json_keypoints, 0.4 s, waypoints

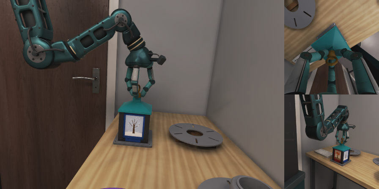R 449 -62 171, 0 0 -100, -100 -6 0, 21, tips 0 -19 152, 17 10 151, -16 9 151. Base. Camera 302 -603 275, 29 94 -19, 96 -28 7
{"arm": {"points": [448.5, -61.1, 290.5, 468.9, -60.4, 170.5, 428.4, -62.9, 170.5], "thumb": [0.0, -18.8, 151.5], "index": [16.6, 9.6, 151.3], "middle": [-15.5, 9.0, 151.3]}, "base": [0.0, 0.0, 0.000]}

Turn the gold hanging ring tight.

{"arm": {"points": [448.4, -61.1, 290.3, 471.9, -59.9, 170.4, 425.3, -63.7, 170.3], "thumb": [0.0, -21.6, 151.7], "index": [18.3, 11.0, 151.5], "middle": [-17.8, 10.4, 151.5]}, "base": [-0.1, 0.0, 0.000]}
